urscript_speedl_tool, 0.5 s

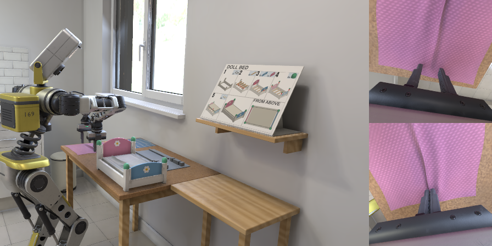R -532 533 1842, -6 99 9, 82 0 57, 2. L -645 522 2000, 1 100 -2, -82 0 -57, 40. Base. Camera 547, 1 18 98, 100 -6 0

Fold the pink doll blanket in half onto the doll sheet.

speedl(in_tool([0.000, 0.000, 0.000, 0.00, 0.00, 0.00]), a=5) # right
rq_move(255) # right
speedl(in_tool([-0.004, -0.001, -0.001, 0.00, 0.17, 0.00]), a=5) # left
rq_move(111) # left
set_base([0.000, 0.000, 0.000])
